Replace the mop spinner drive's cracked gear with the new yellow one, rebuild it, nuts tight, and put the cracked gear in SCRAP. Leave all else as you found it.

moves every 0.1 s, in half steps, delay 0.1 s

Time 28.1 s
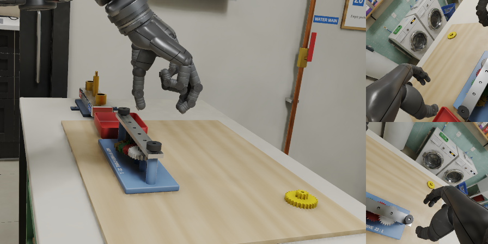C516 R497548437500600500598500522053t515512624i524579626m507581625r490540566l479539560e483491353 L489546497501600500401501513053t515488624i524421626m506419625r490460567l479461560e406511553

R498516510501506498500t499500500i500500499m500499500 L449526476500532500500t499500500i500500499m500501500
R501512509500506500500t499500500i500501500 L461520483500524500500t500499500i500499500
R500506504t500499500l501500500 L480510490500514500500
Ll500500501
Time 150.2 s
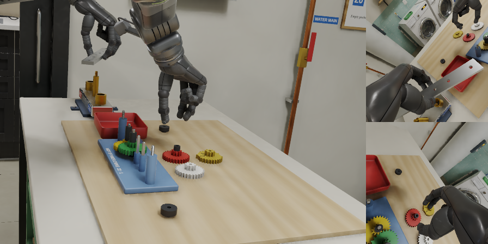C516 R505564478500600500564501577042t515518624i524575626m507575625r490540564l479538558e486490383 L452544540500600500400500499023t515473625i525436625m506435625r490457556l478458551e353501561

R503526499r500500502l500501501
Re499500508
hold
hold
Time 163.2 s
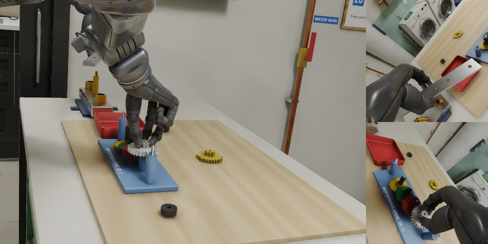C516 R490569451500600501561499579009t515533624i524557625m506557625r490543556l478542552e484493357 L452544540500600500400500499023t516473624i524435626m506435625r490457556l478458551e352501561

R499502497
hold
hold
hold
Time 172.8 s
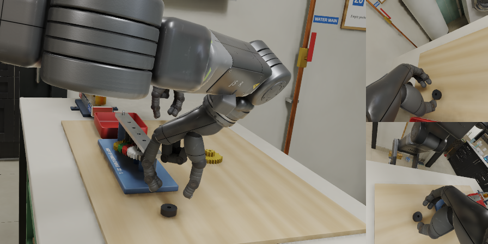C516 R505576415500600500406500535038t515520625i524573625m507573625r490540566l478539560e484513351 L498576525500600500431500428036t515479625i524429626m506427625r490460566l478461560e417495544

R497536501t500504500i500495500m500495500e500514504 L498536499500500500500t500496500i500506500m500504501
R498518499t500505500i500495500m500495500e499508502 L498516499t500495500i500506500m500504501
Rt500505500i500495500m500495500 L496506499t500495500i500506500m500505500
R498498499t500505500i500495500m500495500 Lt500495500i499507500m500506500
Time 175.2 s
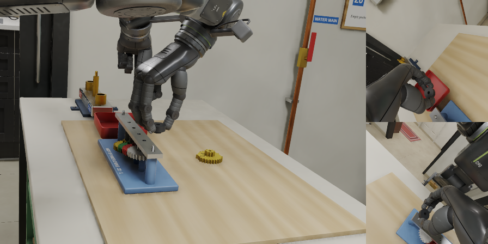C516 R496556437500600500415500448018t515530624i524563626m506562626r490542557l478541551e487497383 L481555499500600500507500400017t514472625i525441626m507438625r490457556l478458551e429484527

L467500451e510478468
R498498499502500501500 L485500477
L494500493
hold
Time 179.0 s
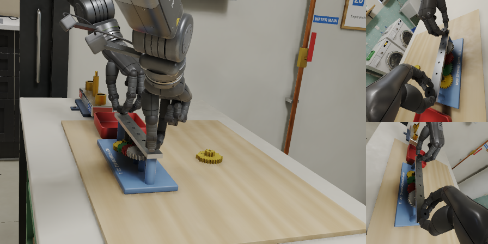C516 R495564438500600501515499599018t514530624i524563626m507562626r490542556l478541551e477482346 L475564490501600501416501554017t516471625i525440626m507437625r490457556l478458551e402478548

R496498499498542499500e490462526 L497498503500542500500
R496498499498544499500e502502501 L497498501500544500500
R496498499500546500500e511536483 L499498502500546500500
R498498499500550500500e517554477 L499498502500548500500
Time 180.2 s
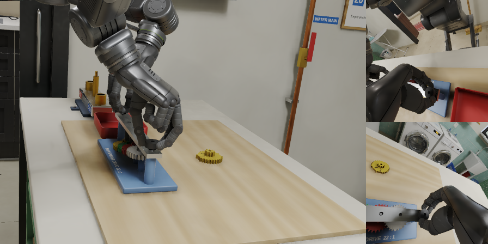C516 R495564438500600500598500481018t515529625i524562626m506561625r490543556l478541551e483481370 L475564490502600499557500582017t516471625i526440626m507438625r490457556l478458551e421504542

R499498502500606500500e502516578 L503498499504606500500e559494430
R499498502499592502500 L501498498504592500500
R499498502499564502500 L501498498504564500500
R497498501499530502500t505522492 L501498498504530501500
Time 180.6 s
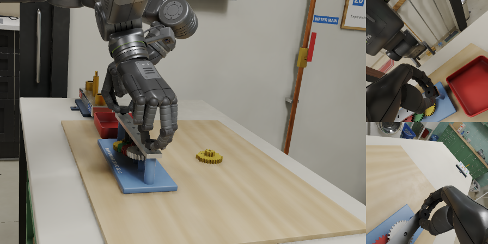C516 R495564438501600500562500422018t513529625i524562625m506562625r490543556l478541551e484484386 L475564490501600499596499526017t516471624i526440626m507438625r490457556l478458551e433504529

R497498501 L501498498503508499500
R497498501500502500500
hold
hold
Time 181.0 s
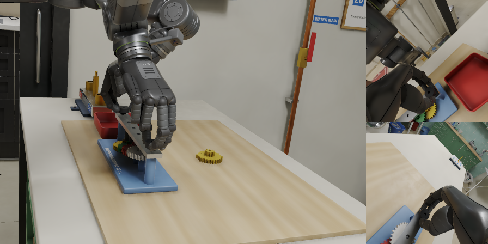C516 R495564438501600500556499417018t514530624i524563626m506562625r490543556l478541551e484486388 L475564490501600499598499519017t516471624i526440626m507438625r490457556l478458551e434504527

Rt504515496i499491497m500492497 L501498498502498501500t500484495i497510496m499507497
R497498501501496503500t501504499i500497499m500498499 L502498501503496503500t500495499i499503499m500502499
R497498501501492503500t500499500i500501500m500501500 L502498501502492501500t500501500i500499500m500499500
R497498501500484500500t500499500i499501500m500501500 L500496500502484501500t500501500i500499500m500499500
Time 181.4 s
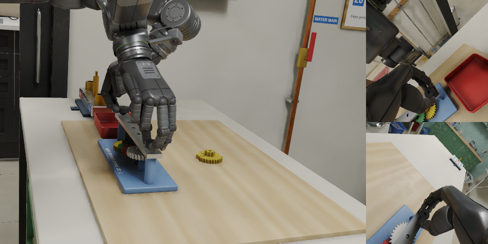C516 R495564438500600500557500418019t514529624i524564626m506563626r490543556l478541551e484486388 L475564491499600499598501521019t516472624i525439626m507437626r490457556l478458551e435505526

R497498501500460500500t500498500i499502500m500502500 L500498500503460499500t500502500i500499500m500499500e490496515
R497498501500434500500t500498500i500502500m500502500 L500498500503434499500t500502500i500498500m500498500
R498498499500410500500t500494500i500506500m500507500r500499502l500499501e498478444 L497498501501410498500t500506500i499493499m500495499r500501502l500501501e460498553
R498498499500396500500i500506500m500508499r500499504l500499503 L496498500500396500500t500507500i500488499m500492499r500502504l500502504
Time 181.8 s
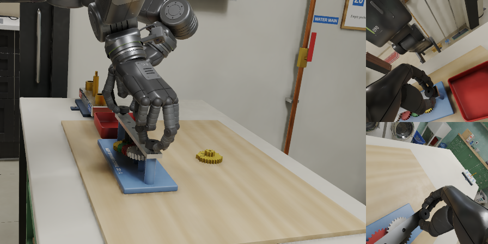C516 R495564438500600500582500442025t514527624i524566626m506566626r490543556l478541551e484484384 L476564491500600500585500552024t516474624i526436627m507434626r490457556l478458551e432504530

R496498499500390500500r500498507e493486407 L497496501500390500500t499504500i498489498m500494499r500503505l501503504e429496569
R497498497500388500500t501498500m500502500l501499506 L498498499500388500500i499496500m500498500r500502506l501501505
R497496497500386500500l501500504e483504387 L496498499501386498500i499501500r500500504e416484562
R497498497502390501500m500499500r500500502l500500503 L496498499501388498500r500500504l500500503
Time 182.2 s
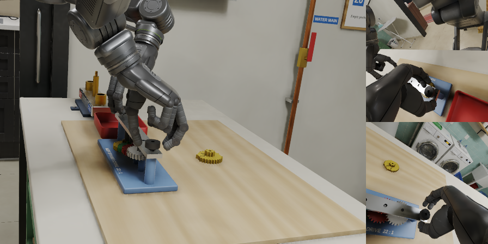C516 R495564438500600499598500518036t515522624i524572626m506573625r490540562l478540556e483481366 L476564491499600501523500597037t515479624i524426625m507428625r490460562l478461556e419504544

R500498496502396501500r500500502l500500502e476508412 L496496499499394497500e427466541
R500498496500404500500r500500502 L498498499499404497500r500500502l500500502
R501498498502422501500r500500502 L498498499498424499500r500500502
R502498501502438501500e486474491 L498498499498438499500e477452498
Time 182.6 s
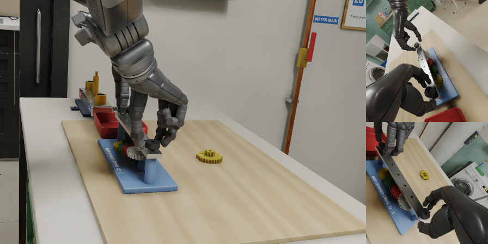C516 R494564438500600499562501579036t515522624i524572626m506572625r490540565l478540559e478482348 L475564491500600501453499588036t515479624i524427625m507428625r490460565l478461559e404497553

R503498499500448500500r500500501l501499501 L498498499500448500500i499501500
R503496499500450500500e498500495 L496496499502450501500
R500498500500450500500e509544476 L496498499502450501500e501448481
R498498499500450500500e514572469 L497498497500450500500e500470489
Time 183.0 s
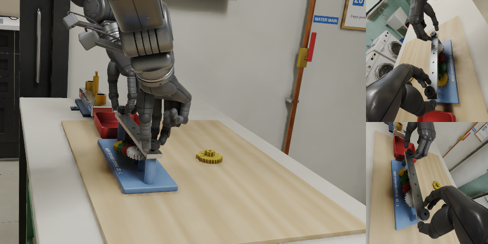C516 R495564438500600499528501596036t515522624i524572626m506572625r490540566l479539560e476479347 L475564491500600500423499564036t515479624i523428625m507428625r490460566l478461559e401486551

R499498497500446500500e514584473 L497498497500446500500e499504502
R499498497502438501500 L498498499500438500500e502536511
R498498499500430500500 L500498500501428498500e514544508
R497498501501416498500 L500498500501414498500e530540499
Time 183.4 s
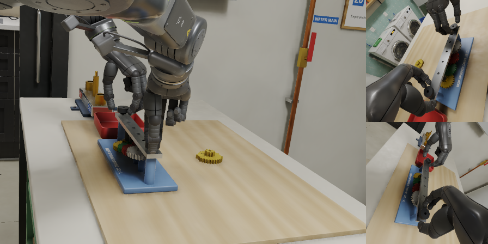C516 R495564437500600500488500599036t515522624i524572626m506572625r490540566l479539560e479494342 L475564490499600500404499529036t515479624i523428625m507428625r490460566l478461559e401486551

R497498501500402500500 L500496500501402498500
R498498499500392500500 L501496498500394500500
R500498500500388500500 L501498498500388500500e589498435
R498500499500386500500 L499500497500386500500
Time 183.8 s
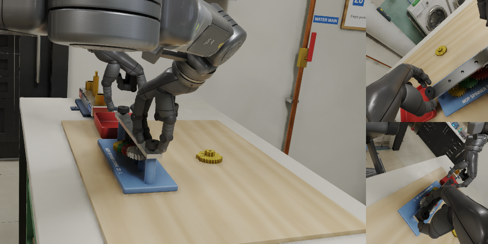C516 R495564438500600500427500568036t515522624i524572626m506572625r490540566l479539560e485503352 L475564490500600499408499461036t515479624i523428625m507428625r490460566l478461559e411491547

R497498501500384500500e518508605 L498498499502384501500e585490419
R497500501498386499500e509494604 L498500499502386501500
R497498501499390497500 L498496499502388501500e562492421
R498496499499400497500 L496498499501400503500e545482432
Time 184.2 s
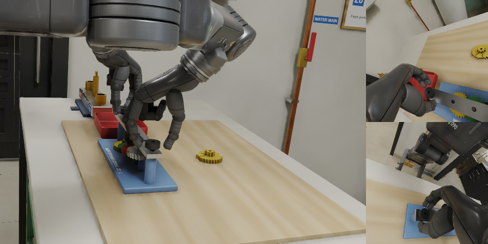C516 R495564438499600501400499494036t515522624i524572626m506572625r490540566l479539560e488505372 L476564490501600500466500406036t515479624i523428625m507428625r490460566l478461559e427491532

R498496499499418497500 L498496499502418501500e531472441
R498498499498450499500 L496498499500450500500
hold
hold
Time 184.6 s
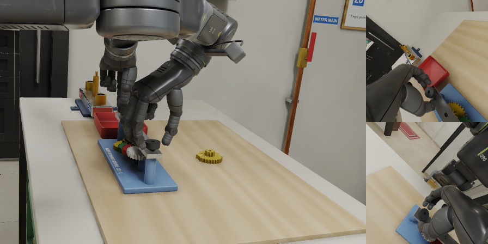C516 R495564438499600500414500448036t515522624i524572626m506572625r490540566l479539560e488504384 L475564490500600500514500401036t515479624i523428625m507428625r490460566l478461559e434487521

L500498500
hold
hold
Rt500503500i500496500m500497500 Lt500497500i500503500m500503500
R499498497501502498500t500505500i500493500m500495500 L496500499500502500500t500495500i500505500m500505500
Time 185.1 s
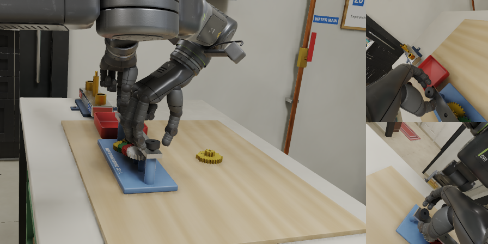C516 R495564438500600500414500448036t515522624i523572626m506572625r490540566l479539560e488504385 L476564490500600500514500401036t515479624i523428625m507428625r490460566l478461559e434487521

R499498497501504498500t500505500 L496500499500504500500t500495500
Rt500505500i500493499m500495500 L498498499500504500500t500495500i500505500m500505500
R498498499500504500500t500504500i500493499m500495500 L498496499500504500500t500495500i500505500m500505500
R497498501500508500500t500504500i500498500m500495500 L498498499500508500500t500495500i500505500m500505500
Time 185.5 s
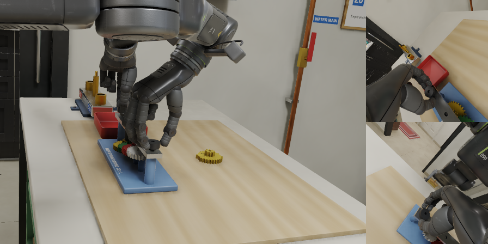C516 R495564438500600500413500450024t515527624i524565626m506567625r490540566l479539560e488504384 L475564490500600500512500401025t515474625i523434625m507433625r490460566l478461559e434487521

R497498501500534500500t500499500m500498500 L498498499500534500500t500500499i500501500m499501500
R498500499500564500500t500507498i499495498m500497498r500500499l500500499e502502462 L498498499500564500500t500492497i500504498m499504498r500500499e476478523
R499500497500588500500t501516495i499491497m500493497r500500497l500500498 L498498499500588500500t501484495i499508497m499507497r500500497l501500497
R499498497500604500500t502522493i498489496m500490496l501500497e499502418 L498498499500604500500t501482495i499510497m500508497
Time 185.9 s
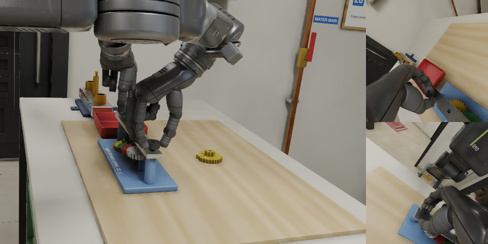C516 R495564438500600500404500471021t515528624i524564626m506564626r490540566l479539559e488504380 L475564490500600500488500401021t516472624i524435626m506436625r490460566l478461559e432485524

R498496499502612501500r500500497 L497498501498612499500t501487497i499508498m500506498r500500497e438488566
R498496499503616499500i498489497m499489496r500500497l501501497 L497498501498614499500t501485496i499509498r500500497l501499498
R500496500501616498500r500500497e477486397 L498498499498614499500t501483495i498509497m500507497l501499498e421502573
R498496499500612500500t503520494r500500497l500500498 L498498499500614500500t501481494i498511497m500508497r500500497l500500498
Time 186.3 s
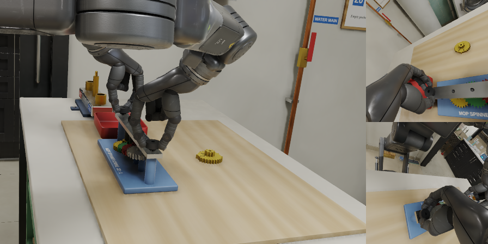C516 R495565438501600500412501547018t514530624i524562625m507564625r490540562l480539556e487504361 L475564490499600500422499437019t515470624i524436625m506437625r491460562l479460556e420482537

R500496500502608501500r500500497l500500498e471470420 L498498499500610500500r500500497l500500498e422506558
R500498500503600499500 L498498499498602499500l500500498
R498496499503586499500t503520493r500501498l500501498 L496498499498586499500m500508496r499499497l500499498e459490518
R498496499503570499500e481452482 L496498499498570499500
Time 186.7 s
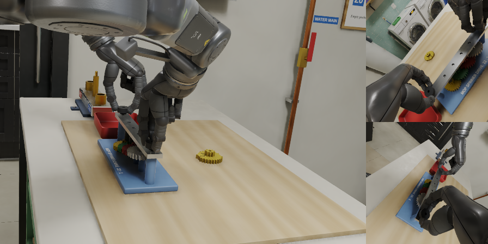C516 R495565438500600499469501595018t515530624i524562626m506564625r491540559l479540553e481498345 L475564491499600501401499510018t515470624i523436626m506437625r491460559l479460553e405483548

R500496500500560500500e485434505 L498498499500560500500
R498498499500556500500r499501499l500501499 L498498499500556500500t502483494m500508497r500499499l500499499e493522512
R498498499500556500500e487444517 L499498497500556500500t501485495i499510496m500507497e494558528
R496498499500556500500e496484505 L498498499498556499500t501488496i499508497m500505498r500499499l500499499e493582529
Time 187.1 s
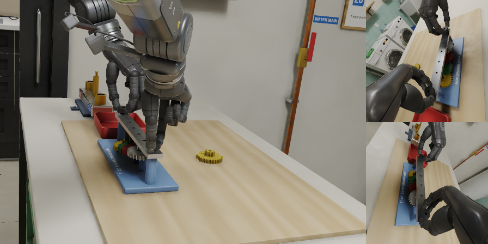C516 R495565438500600500515500599018t515530624i524562626m506564625r490541557l479541552e478486344 L475564490500600501415499553018t515469624i523436626m506437625r490459557l479459552e402482550

R496498499500560500500r500501499l500501499e506524496 L498498499498562499500r500499499e499584519
R496498499500566500500e514552492 L498498499500566500500
R498498499500578500500e522568504 L498498499500576500500r500499499
R498498499500592500500 L498498499501590498500
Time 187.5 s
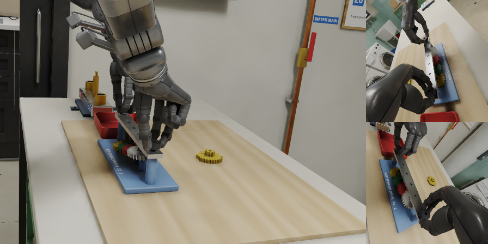C516 R495565438500600500554500584018t514530624i524562626m506564625r490542556l478542551e478488343 L475564491499600500445500583019t516470624i524436625m506437625r490458556l478458551e402498554

R498498499500606500500 L498498499501604498500
R498498499500614500500 L498498499500612500500e579526451
R498498499500616500500 L498498499500616500500
R498498499498616499500e520488617 L498496499500616500500
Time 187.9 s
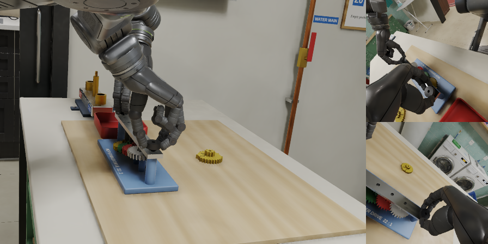C516 R495565438500600500596500529018t515530624i524562626m506564625r490542556l478542551e484494355 L476565491500600500512500599019t515470624i524436625m506437625r490457556l478458551e414506548

R498498499498616499500 L498498499500616500500e578496425
R497498501498614499500e502492606 L498498499502612501500t500485496i499510498m500507498
R496498500500604500500e494480590 L498496499502602501500i498510497
R496498499500588500500e486464570 L498496499502588501500t500488497i499509498m500506498
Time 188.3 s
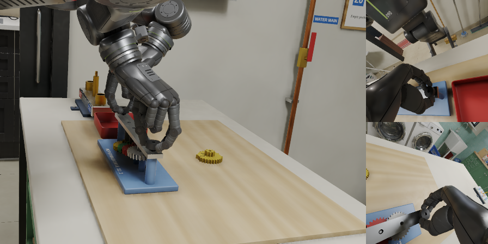C516 R495565438501600500586500450018t515530624i524562626m506564625r490542556l478542551e487493378 L476565490500600500581500559019t515470624i524436625m506437625r490457556l478458551e430506533

R496496499500560500500 L497498501500560500500
Re495490519 L496498500500528500500
R497496501499506502500 Lt501487496
Lt501484495i498509497m500507497
